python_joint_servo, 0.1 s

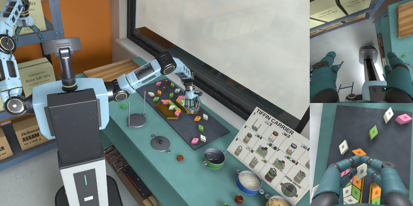R joints 10 126 -75 84 -62 57 30, 77 -728 78, -41 -16 -90, -35 94 -1, 0, tips 19 -9 128, 19 6 127, -19 20 131, -19 -17 131. L joints 143 9 -134 43 -33 111 -67, 511 164 438, 0 0 -100, 0 -100 0, 112, tips 19 66 131, 19 -66 131, -19 -66 131, -19 66 131. Torso joints 633. Base. Camera -946 9 1083, 71 -32 -62, -35 -93 8
right.servo_j([0.172, 2.198, -1.301, 1.470, -1.073, 1.001, 0.523])
right.gripper.move(0.000)
right.move_thumb(0.019, -0.009, 0.128)
right.move_index(0.019, 0.006, 0.127)
right.move_middle(-0.019, 0.020, 0.131)
right.move_ring(-0.019, -0.017, 0.131)
left.servo_j([2.499, 0.155, -2.347, 0.742, -0.584, 1.938, -1.172])
left.gripper.move(0.112)
left.move_thumb(0.019, 0.066, 0.131)
left.move_index(0.019, -0.066, 0.131)
left.move_middle(-0.019, -0.066, 0.131)
left.move_ring(-0.019, 0.066, 0.131)
torso.move(0.633)
base.move(0.000, 0.000, 0.000)

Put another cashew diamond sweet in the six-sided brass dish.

right.servo_j([0.101, 2.252, -1.140, 1.635, -1.089, 1.046, 0.737])
right.move_thumb(0.019, -0.008, 0.128)
right.move_index(0.019, 0.005, 0.126)
right.move_middle(-0.019, 0.007, 0.127)
right.move_ring(-0.019, -0.004, 0.126)
left.servo_j([2.499, 0.156, -2.346, 0.743, -0.583, 1.938, -1.171])
